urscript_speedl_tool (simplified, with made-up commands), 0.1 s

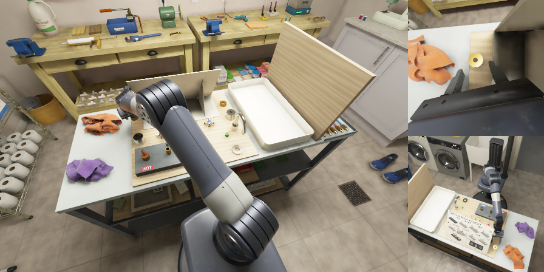R -369 616 626, -29 83 48, 85 0 52, 60. Base. Head -17 52. Camera 682, 0 79 62, 100 0 0

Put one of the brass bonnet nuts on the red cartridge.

speedl(in_tool([0.010, 0.003, 0.079, 0.00, 0.00, 0.00]), a=5)
rq_move(116)
set_base([0.000, 0.000, 0.00])
set_head([0.00, 0.00])
